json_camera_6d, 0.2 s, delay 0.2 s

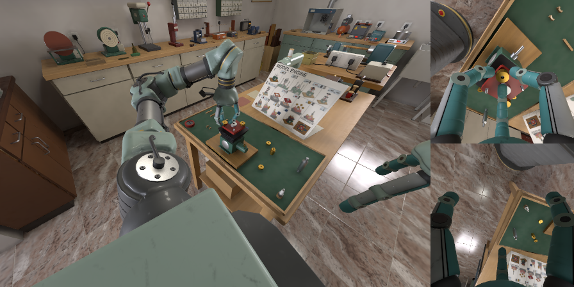R 309 105 246, 0 71 70, -52 -60 61, 142, tips 0 -82 147, 71 41 147, -71 41 147. L 40 -98 613, 1 71 71, -36 -66 66, 29, tips 0 23 146, 19 -12 147, -20 -11 146. Base. Head 59 45. Camera 541, 0 -71 -70
{"right": {"position": [0.309, 0.105, 0.246], "rotation": [-0.854, 0.365, -0.370, -0.520, -0.601, 0.607], "gripper": 0.142, "thumb": [0.000, -0.082, 0.147], "index": [0.071, 0.041, 0.147], "middle": [-0.071, 0.041, 0.147]}, "left": {"position": [0.040, -0.098, 0.613], "rotation": [-0.932, 0.259, -0.253, -0.362, -0.656, 0.662], "gripper": 0.029, "thumb": [0.000, 0.023, 0.146], "index": [0.019, -0.012, 0.147], "middle": [-0.020, -0.011, 0.146]}, "base": [0.000, 0.000, 0.000], "head": [1.022, 0.779]}

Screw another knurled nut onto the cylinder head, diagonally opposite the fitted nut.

{"right": {"position": [0.309, 0.105, 0.246], "rotation": [-0.854, 0.366, -0.370, -0.520, -0.601, 0.607], "gripper": 0.142, "thumb": [0.000, -0.082, 0.147], "index": [0.071, 0.041, 0.147], "middle": [-0.071, 0.041, 0.147]}, "left": {"position": [0.040, -0.098, 0.613], "rotation": [-0.186, 0.694, -0.695, -0.982, -0.130, 0.134], "gripper": 0.029, "thumb": [0.000, 0.022, 0.146], "index": [0.019, -0.012, 0.147], "middle": [-0.020, -0.011, 0.146]}, "base": [0.000, 0.000, 0.000], "head": [1.021, 0.779]}
